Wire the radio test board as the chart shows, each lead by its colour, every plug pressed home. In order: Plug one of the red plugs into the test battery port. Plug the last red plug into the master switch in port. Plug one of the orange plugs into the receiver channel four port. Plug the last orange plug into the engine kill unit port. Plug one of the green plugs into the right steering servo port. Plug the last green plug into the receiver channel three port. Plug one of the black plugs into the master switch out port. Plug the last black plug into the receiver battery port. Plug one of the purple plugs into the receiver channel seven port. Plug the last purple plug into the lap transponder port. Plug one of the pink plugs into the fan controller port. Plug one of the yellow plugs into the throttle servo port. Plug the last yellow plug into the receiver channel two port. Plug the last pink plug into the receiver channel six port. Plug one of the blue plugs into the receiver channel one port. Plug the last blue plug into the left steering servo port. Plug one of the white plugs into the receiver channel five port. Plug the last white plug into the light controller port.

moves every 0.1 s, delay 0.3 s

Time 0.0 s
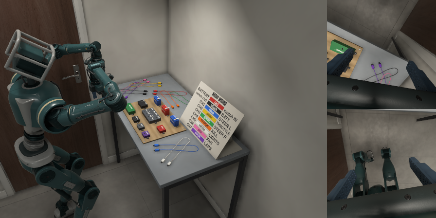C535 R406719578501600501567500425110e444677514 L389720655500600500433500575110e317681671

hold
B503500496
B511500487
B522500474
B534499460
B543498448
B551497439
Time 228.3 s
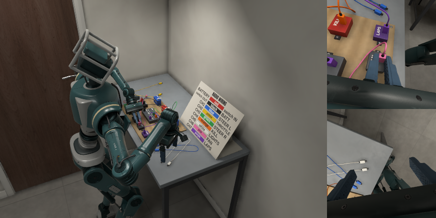C535 R507731484500600500453500412110e463705430 L459769592536561429411500455013e395707683

L500505499
L500507499
L500508499
hold
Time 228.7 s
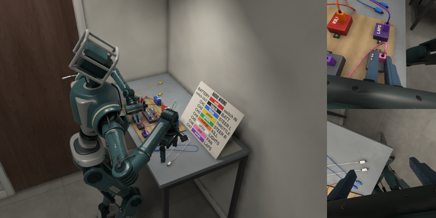C535 R507731484500600500453500412110e463705430 L459770592536561429411501455013e395707683

hold
L500500500500500501500
L500500500501500501500
hold
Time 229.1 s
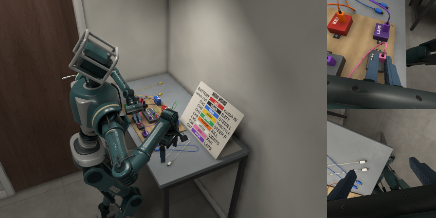C535 R507731484500600500453500412110e463705430 L459770592536561429411501455013e395708683

hold
hold
L500500499500500500512
hold
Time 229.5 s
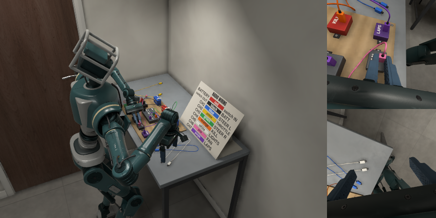C535 R507731484500600500453500412110e463705430 L459770592535562430411500455013e395707683

hold
hold
L500499501
L498497506
L495493512
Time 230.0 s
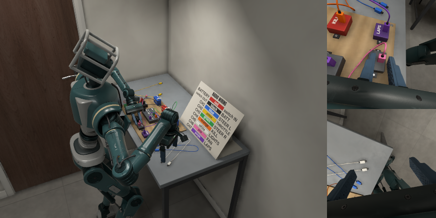C535 R507731484500600500453500412110e463705430 L459770591535562430411501455025e396707683

L490484521
L488473528502501499500
L500462526505502496500
L515454520509503494500
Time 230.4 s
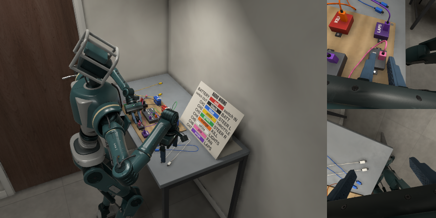C535 R507731484500600500453500412110e463705430 L457767597535562430411500455025e387706684

L527452520512505492500
L530454521514506491500
L524453523516507490500e509479500
L513454525518508490500e502478498
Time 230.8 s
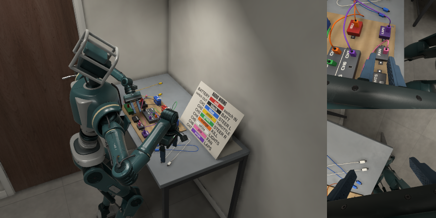C535 R507731484500600500453500412110e463705430 L461748607538567436409513460025e379699683

L507461534521509489500
L504471545523510489500
L503482554525512490500
L504491557527514490500
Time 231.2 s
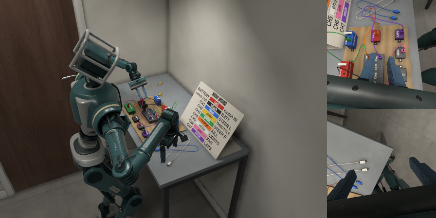C535 R507731484500600500453500412110e463705430 L468731616541575448409532474025e380691683

L510497558527514492500
L515500559526513494500
L519504559524513496500
L521509558523512497500e509497501
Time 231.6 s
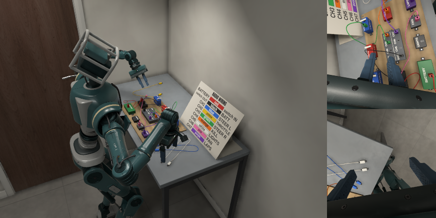C535 R507731484500600500453500412110e463705430 L470724642546585474414550511025e376691682

L521517556522512498500e510498501
L520525552522512499500e511500501
L518536548523512501500
L516543542523512502500
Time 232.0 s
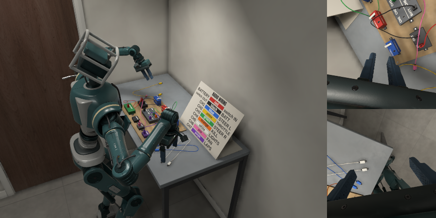C535 R507731484500600500453500412110e463705430 L478726666547588494421544543025e379690683

L514549537522512502500
L513552533522512503500
L511551527520511504500
L509549521518510504500e519509500
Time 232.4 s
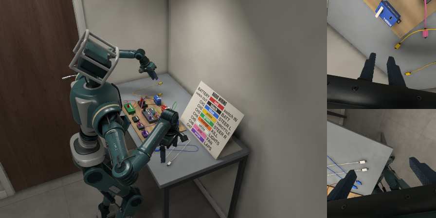C535 R507731484500600500453500412110e463705430 L484740683545588513429527565025e385693683

L506537513512507502500
L504525506506504501500
L501513502
L501505500501500500500
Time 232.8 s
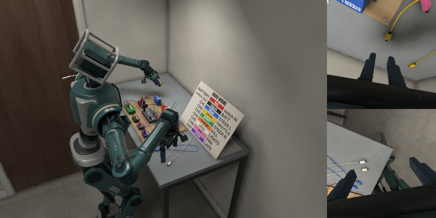C535 R507731484500600500453500412110e463705430 L488760694543585530439503579025e392696683

hold
L500501499
L500502500
L500508501
